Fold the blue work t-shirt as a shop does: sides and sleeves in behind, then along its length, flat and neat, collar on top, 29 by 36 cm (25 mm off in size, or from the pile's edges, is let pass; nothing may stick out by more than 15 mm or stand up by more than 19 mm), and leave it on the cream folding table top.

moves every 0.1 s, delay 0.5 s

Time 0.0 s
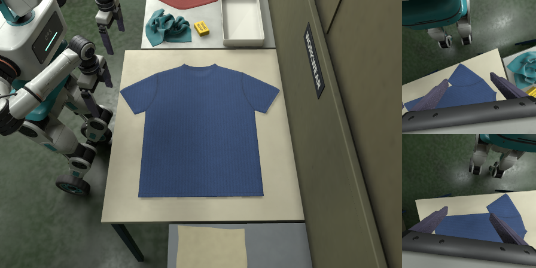C558 R407764450500600500522500598128e358709394 L410764527500600500522500598128e409713600

hold
B500500502
B500500507
B500500514
B500500522
B500500529
L500500501 B500500536
R500500501 B500500543
B500500549
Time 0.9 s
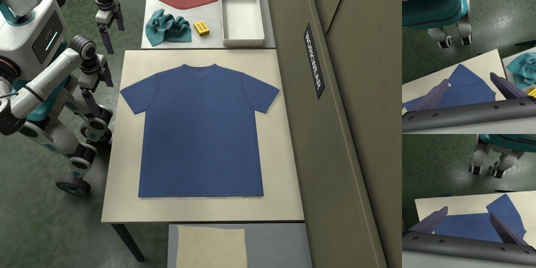C558 R408764452500600500520500598128e360709395 L410764528500600500519500598128e407712602

B500500554
B500500559
R501500500 B500500565
R501500501 B500500569
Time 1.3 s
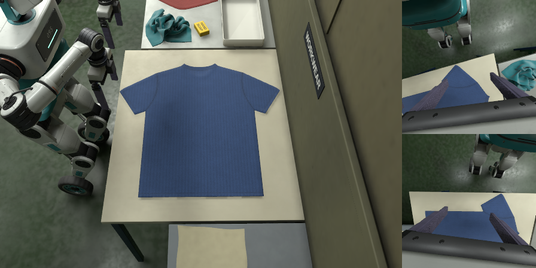C558 R414764462500600500509500600128e373709400 L407764538500600500509500600128e397713611

R500500501 B500500573
B500500576
B500500579
B500500581
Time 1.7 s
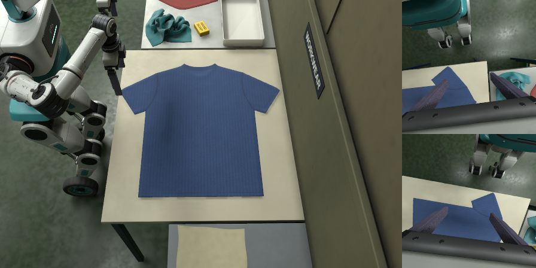C558 R422764480500600500491500600128e392709412 L402764554500600500491500600128e379713624

L499500501 B500500583
B500500583
B500500583
B500500583
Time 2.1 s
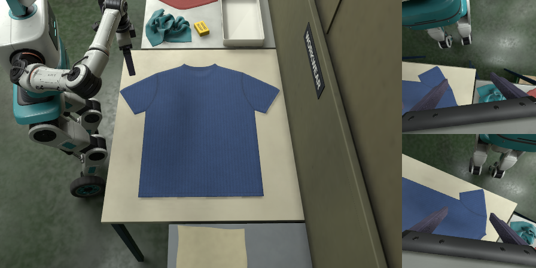C558 R427764505500600500469500595128e414709432 L390764572500600500468500595128e352713635

B500500583
B500500581
B500500578
B500500574
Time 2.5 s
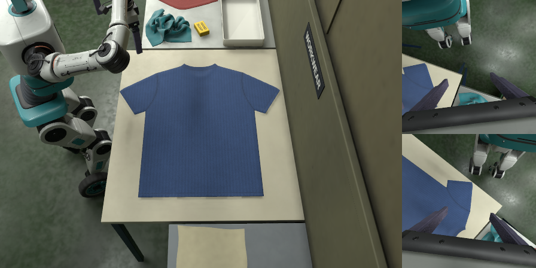C558 R426764533500600500446500584128e431709459 L373764589500600500446500584128e320713640

B500500571
B500500567
L501500500 B500500563
B500500558
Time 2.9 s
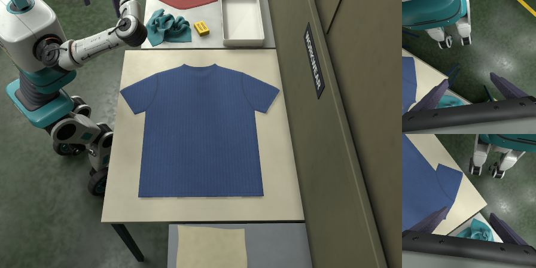C558 R418764559500600500427500568128e441709489 L353764600500600500427500568128e289713637

B500500552
B500500546
B500500540
B500500533
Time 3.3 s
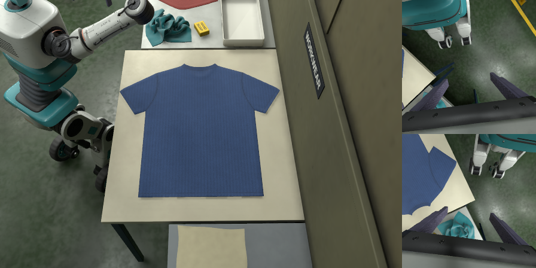C558 R406764579500600500414500552128e444709515 L335764606500600500414500551128e265713628

R501500499 B500500526
B500500519
L501500500 B500500512
B499500505
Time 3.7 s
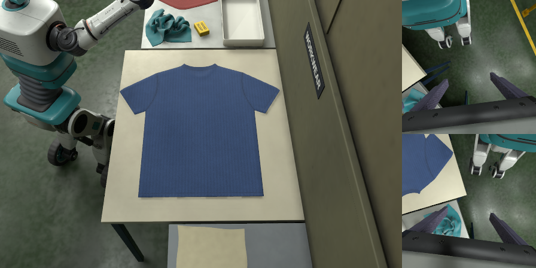C558 R396764591500600500408500539128e442709533 L321764607500600500408500539128e249713620

B493500500
B481500499
L500499498 B466500500
B454500500
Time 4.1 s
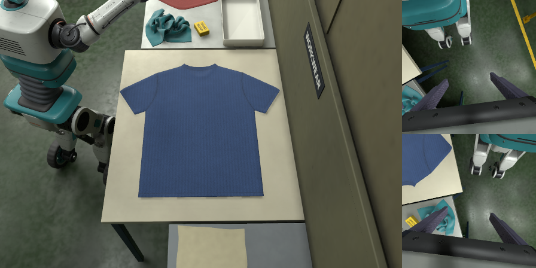C558 R391764595500600500406500533128e441709540 L316764607500600500406500533128e243713615

B446500500
B441500500
B439500500
B440500499
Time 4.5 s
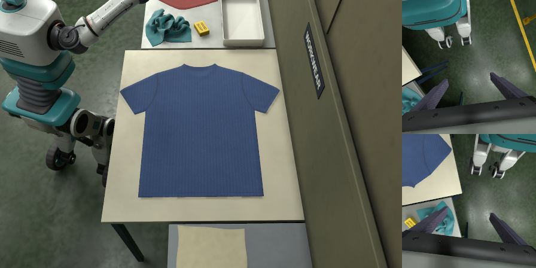C558 R389764589500600500406500533128e439709533 L313765601500600500406500533128e240713608

B446500499
B455500500
B466500500
B479500500
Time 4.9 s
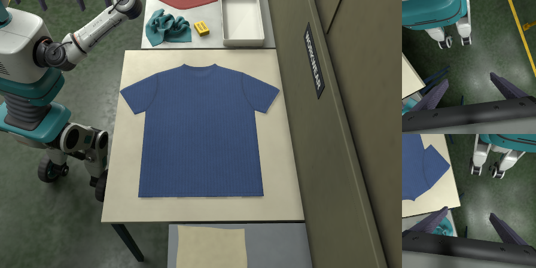C558 R381764564500600500406500533128e430709509 L305764576500600500406500533128e232713584

hold
B500500495
B501500488
B500500479
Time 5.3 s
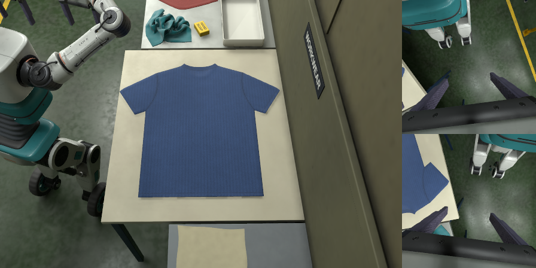C558 R374764545500600500406500533128e424709490 L298764557500600500406500533128e225713565

R501499498 B499500471
R501500499 B499500463
L501500500 B500500456
B500500449
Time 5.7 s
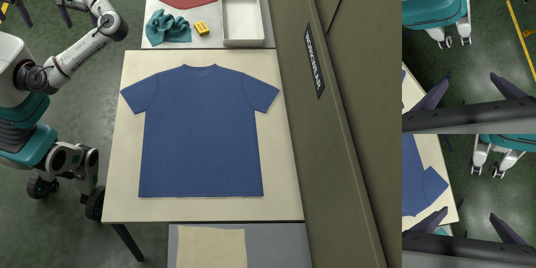C558 R375764542500600500406500535128e423709486 L299764556500600500406500534128e226713565

B500500443
B500500437
B500500432
B499500427
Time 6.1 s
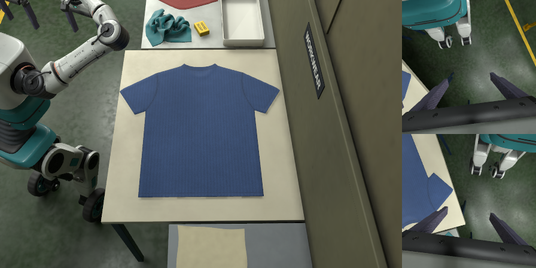C558 R383764533500600500410500545128e425709472 L309764555500600500410500544128e238713572

R501500499 B500500424
L501500499 B500500421
B500500419
B500500418
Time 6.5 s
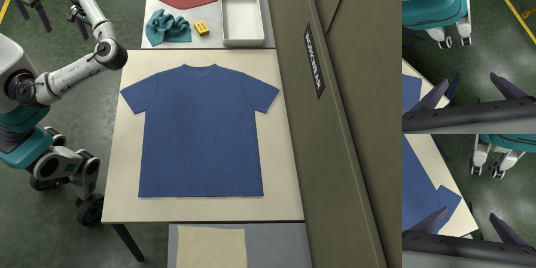C558 R395764516500600500420500561128e425709448 L327764551500600500420500560128e260712581

B500500418
B500500419
B500500420
B500500422
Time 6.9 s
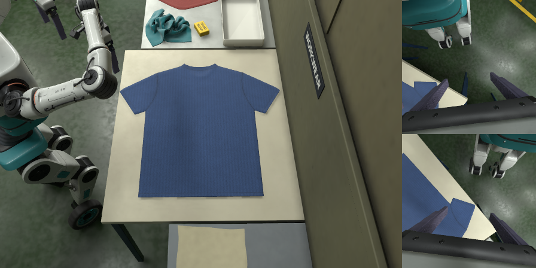C558 R405764492500600500437500578128e418709418 L347764542500600500437500578128e290712587

B500500425
B500500429
B500500433
L500500501 B500500438
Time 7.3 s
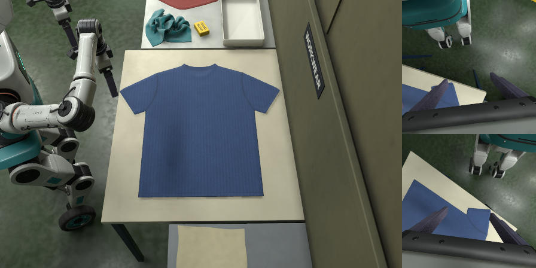C558 R409764464500600500458500591128e404709390 L366764527500600500458500591128e321712586

B500500445
R500500501 B500500452
B500500458
B500500465
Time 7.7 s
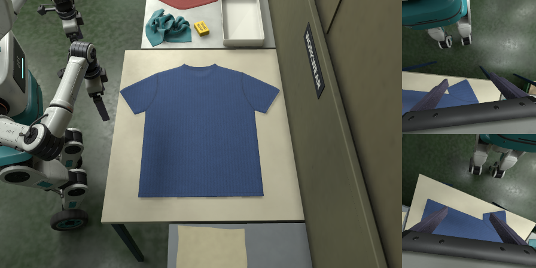C558 R407764440500600500479500598128e386709369 L378764511500600500479500598128e347712578

L499500500 B500500473
R500500501 L499500501 B500500482
B500500490
hold
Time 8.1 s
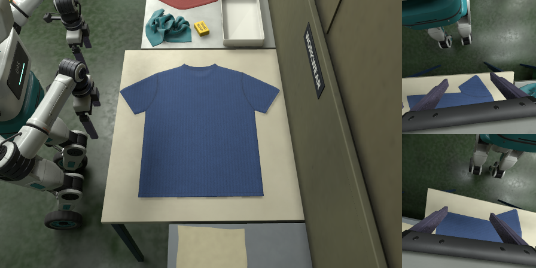C558 R403764424500600500494500600128e371709357 L385764499500600500494500600128e364712569

hold
hold
hold
R503505497500503500497 L502505501500503500497
